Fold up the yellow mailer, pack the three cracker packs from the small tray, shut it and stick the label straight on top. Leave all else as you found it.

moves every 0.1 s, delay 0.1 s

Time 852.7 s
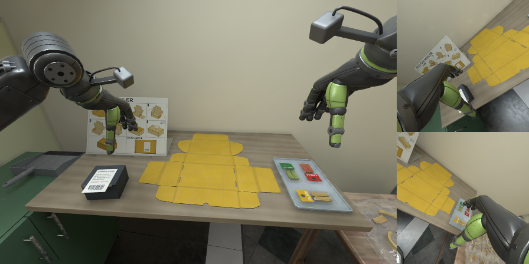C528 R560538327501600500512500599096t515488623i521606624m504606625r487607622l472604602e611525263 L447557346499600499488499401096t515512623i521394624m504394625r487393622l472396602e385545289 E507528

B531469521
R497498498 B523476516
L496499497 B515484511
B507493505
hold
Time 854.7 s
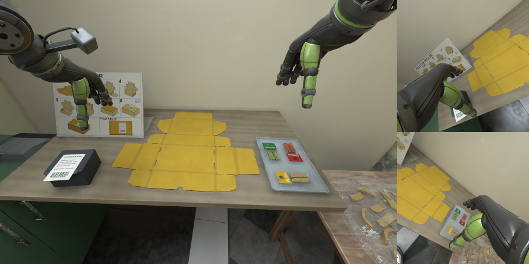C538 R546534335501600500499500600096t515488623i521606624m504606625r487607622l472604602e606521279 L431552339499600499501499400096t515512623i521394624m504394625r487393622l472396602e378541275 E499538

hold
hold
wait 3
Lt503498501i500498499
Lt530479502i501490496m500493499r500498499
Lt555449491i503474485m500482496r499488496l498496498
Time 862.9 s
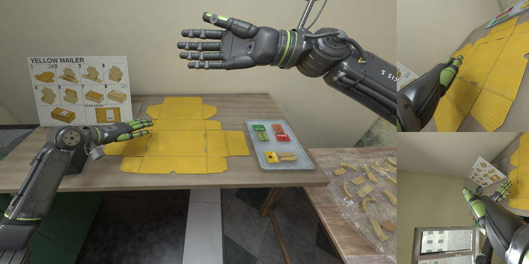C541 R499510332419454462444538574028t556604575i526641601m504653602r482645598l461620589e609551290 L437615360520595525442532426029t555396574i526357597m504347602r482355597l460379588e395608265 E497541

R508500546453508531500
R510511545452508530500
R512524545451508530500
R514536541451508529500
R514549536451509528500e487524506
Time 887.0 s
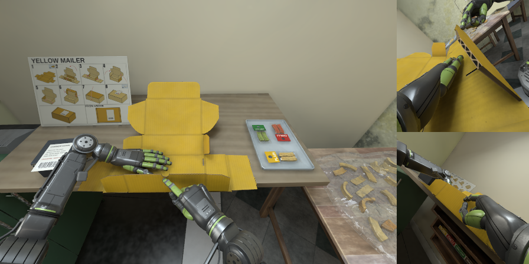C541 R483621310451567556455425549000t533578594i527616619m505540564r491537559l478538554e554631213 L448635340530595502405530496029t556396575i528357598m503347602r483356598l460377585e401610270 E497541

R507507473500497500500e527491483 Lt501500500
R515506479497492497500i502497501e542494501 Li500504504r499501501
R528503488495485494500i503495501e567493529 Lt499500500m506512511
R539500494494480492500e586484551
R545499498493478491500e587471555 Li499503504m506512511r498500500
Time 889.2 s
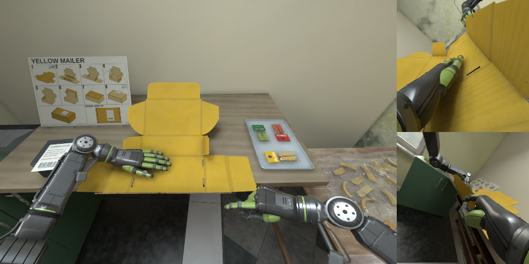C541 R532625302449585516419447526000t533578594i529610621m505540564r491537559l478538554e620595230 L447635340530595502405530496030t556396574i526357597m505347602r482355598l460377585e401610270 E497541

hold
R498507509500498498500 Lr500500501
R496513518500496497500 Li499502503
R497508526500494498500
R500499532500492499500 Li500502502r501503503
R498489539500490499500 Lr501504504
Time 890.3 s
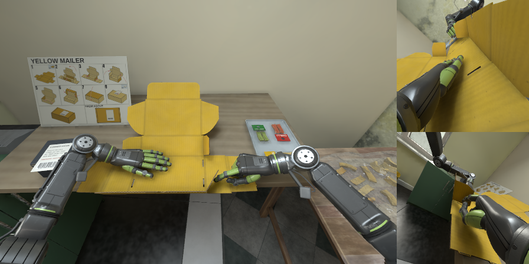C541 R524622328452588503412452506000t533578594i530608621m505540564r491537559l478538554e604606265 L447635340530595502405531496029t556396574i526357598m505347602r483355598l460377585e401610269 E497541

R464500493500494498500 Li500501500
R474504487501496499500i499502500 Li500501499
R482506485501497500500 Li500500498m502512512r500501500
R488505488i500502500 Li501499497
R502500499500501501500i501502499 Li501498496r500500499
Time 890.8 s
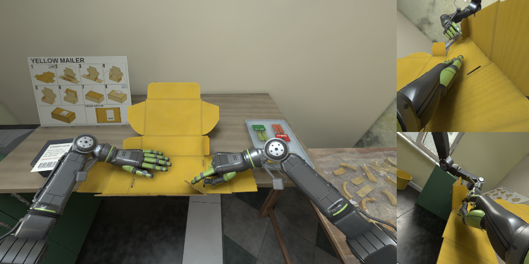C541 R507622325455589498411455495000t533578594i528610622m505540564r491537559l478538554e595609275 L448635340530595502405531497030t556396574i527357597m505346602r482355597l460377585e401610269 E497541

R515494509500503500500i501502499 Li501498495r501500501
R527492513500505500500 Li501498496m501513512r501501502
R533493510500507501500i501501499 Li501498495r500501501
R536498500500510502500i500498500 Li501497493m501513513
R535502490500512503500e531492463 Li501497493m501514513r500501501
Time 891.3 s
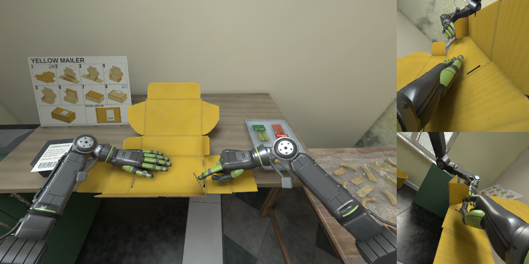C541 R516620328454589501411454501000t533578594i529612621m505540564r491537559l478538554e600607271 L448636340530595502405530497031t556396574i527355596m505346601r482355597l460377585e401610269 E497541

R532506479501514505500e533490449 Li500499498m501514514
R528509472502516508500e532487439 Li499502503
R522510469503516509500e525487437 Li499505507m501515514r501501502
R518510469503515510500 Li499504505
R515509470503515511500 Lm501515515r501502502
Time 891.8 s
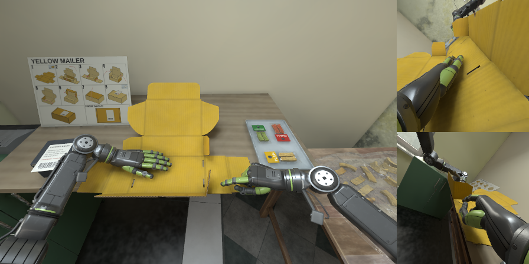C541 R531623318446583516420444522000t533578594i528610621m505540564r491537559l478538554e615601244 L447636340530595502405530497031t556396574i527355594m505346601r482354597l460377585e401610269 E497541

R517512474505518513500 Lr501503503
R521516479507521514500 Li500501502r500502502
R522521486509522515500 Lr500501501
R520525494510521515500
R511531500510517513500
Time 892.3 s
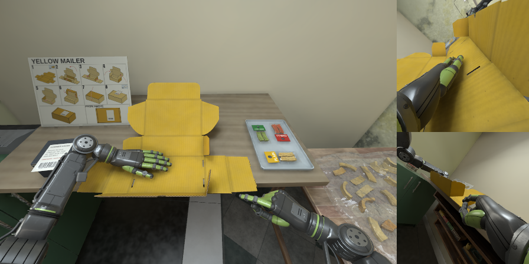C541 R542630307439565545447424537000t533578594i528610621m505540564r491537559l478538554e601610207 L447635340530595503405530497030t556396574i527356596m504346602r482355598l460377585e401610270 E497541

R503535504509512511500
R497527512506508507500
R495517518503505504500e482515514
R496506521501503501500 Lm503514513
R498498521500502500500
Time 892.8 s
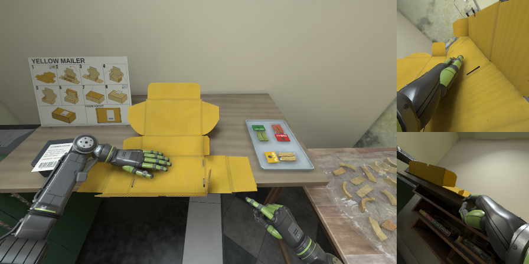C541 R544643312441547566469412535000t533578594i528610621m505540564r491537559l478538554e576623203 L448635340530595503405530497030t556396574i527356596m504346602r482355597l460377585e401610270 E497541

R499484515499500499500
R499472508497498498500 Lm503515513
R498461505495496496500e538485504 Li500501502
R494456506494494494500e553478513
R489455508493491493500e562470526 Li500501501m502516514
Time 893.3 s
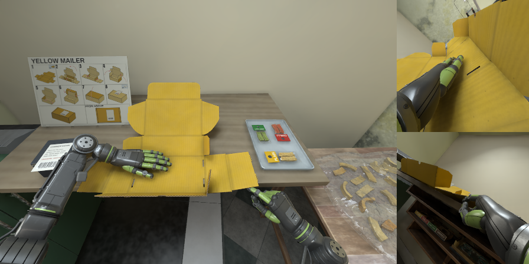C541 R543633319442551563466414538000t533578594i528610621m505540564r491537559l478538554e584622208 L448635340530595502405530497030t556396574i527356596m504347601r483355597l460377585e401610270 E497541

R483456511493489492500i501500500e566462542 Li500504504m503516515
R477458512493487491500e566451559 Li500501501m503516515
R472462512492486491500e557444570 Lm503516515
R472470512492487490500i500502500e535453567 Lm503515514
R473476512494488490500e512474557 Li500500499m503514513r500499499
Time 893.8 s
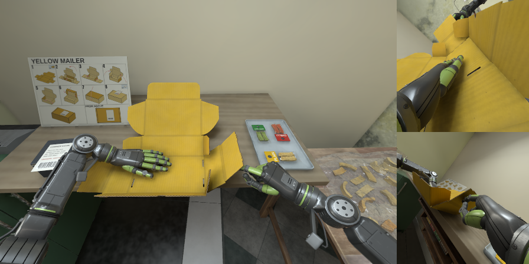C541 R533611323439567543445426538000t533578594i529608622m505540564r491537559l478538554e617599233 L447635340530595502405530497029t556396574i527357598m504347603r483356598l460377585e401610270 E497541

R473480510495488491500i500503499e494497548 Li500500499
R473484510495489492500e486509543 Li500500499m502514513
R482488508496492494500 Li500500498
R502492505497495495500 Li500500498
R522493502498497495500 Li500500498m502514513
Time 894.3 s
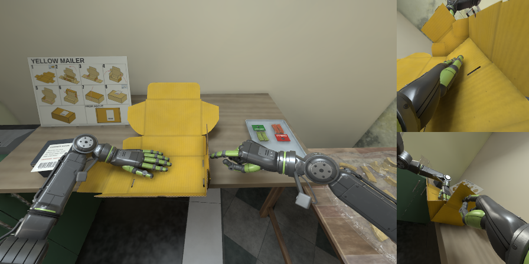C541 R521602328445579525427439532000t533578594i529610621m505540564r491537559l478538554e616595258 L448635340531595502405531497030t556396574i527357598m505347602r483355597l460377585e401610270 E497541

R536491501498498494500 Li500500498
R541490500497498493500 Li500499496
R541489500496498491500 Li500499495
R534488500496499490500 Li500500497m502514513
R520489502497499490500i500499500 Li499501501
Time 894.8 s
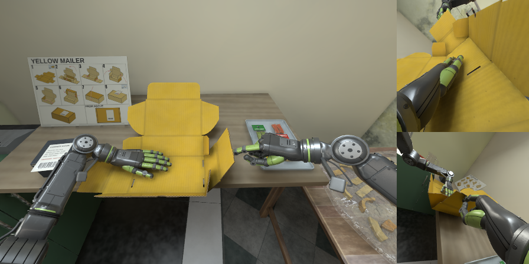C541 R538598328454587518419451532000t533578594i529611621m505540564r491537559l478538554e622585255 L447635340530595502405530497030t556396574i527356595m505346602r483355597l460377585e401610270 E497541

R504491503497499491500i500499500
R484493506496498491500 Li500501503
R471494507496498491500
R468494507498498492500 Li500501502
R476495505499498494500i500501500 Lm501515514
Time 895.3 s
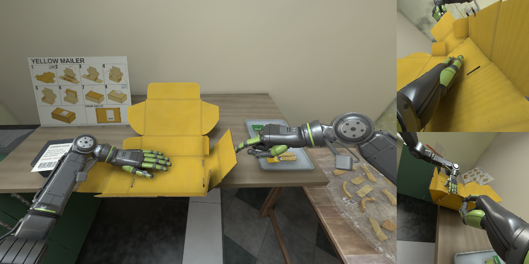C541 R538594330469594511411467533000t533578594i529609621m505540564r491537559l478538554e619583266 L447635340530595502405530497030t556396574i527356596m505346601r483355597l460377585e401610270 E497541

R488497502499499497500 Lr500501501
Li500501502
Ri500501500 Lm501515515
hold
R499499499 Lr499501501
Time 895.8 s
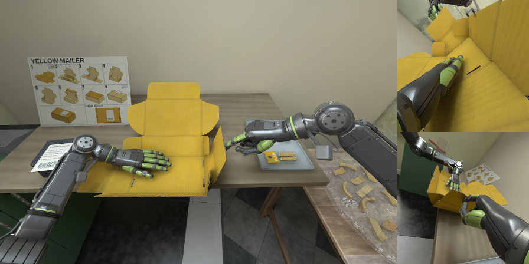C541 R532593332474596509409473532000t533578594i529610622m505540564r491537559l478538554e615584273 L448635340530595502405530497030t556396574i527356596m505346601r483355597l460377585e401610269 E497541

Lm501514514
Lm501514513
Ri501501499 Lm501513513 B500499500
Lr500501501 B500498500
Lm501514513 B500497500
Lm501515514 B500496500
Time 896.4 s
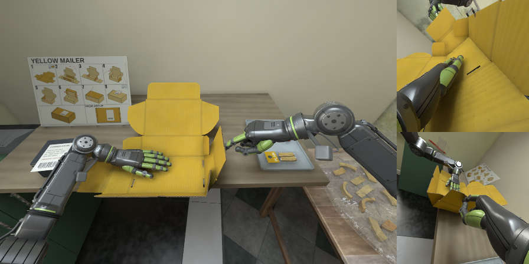C541 R532593331474596509409473532000t533578594i529610621m505540564r491537559l478538554e615584273 L448635340530595502405531497031t556396574i527356596m504346601r482355597l460377585e401610269 E497541

Ri500501500 Lm501515514 B500495500
B500494500
B500493500
Li500501501 B500492500
B500492500
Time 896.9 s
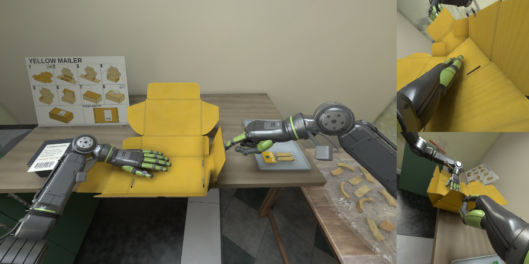C541 R532593331474596509409473532000t533578594i529610621m505540564r491537559l478538554e615584273 L448635340531595502405531497030t556396574i527356597m505346602r482355597l460377585e401610270 E497541

Ri499500500 B500492500
Li500501500 B500491500
B500490500
Li500501501m501515513 B500490500
Li500502502r501500501 B500490499
